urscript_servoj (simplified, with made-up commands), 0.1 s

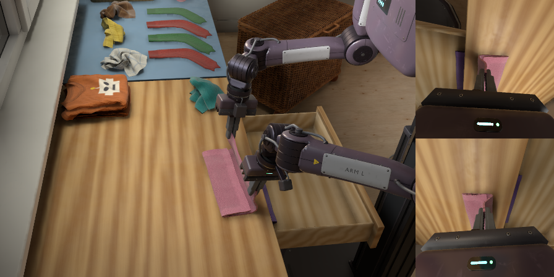R joints -7 3 8 93 -56 -71 -48, 413 -189 840, 14 18 -97, -98 -10 -16, 3. L joints 8 20 -42 93 -44 -62 3, 392 38 836, 19 -16 -97, 98 11 17, 3. Torso joints 888. Base. Camera 645 842 1717, -12 -75 -65, -99 13 3
right: servoj([-0.1268, 0.0565, 0.1325, 1.6267, -0.9811, -1.2441, -0.8315])
right: rq_move(248)
left: servoj([0.1310, 0.3553, -0.7276, 1.6151, -0.7760, -1.0866, 0.0569])
left: rq_move(248)
set_torso([0.888])
set_base([0.000, 0.000, 0.0000])

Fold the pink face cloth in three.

right: servoj([0.0415, -0.0467, 0.2399, 1.4502, -1.1111, -1.4432, -0.8086])
right: rq_move(254)
left: servoj([0.1805, 0.2053, -0.5408, 1.4418, -1.0767, -1.1304, 0.1303])
left: rq_move(255)
set_base([0.000, 0.000, 0.0002])
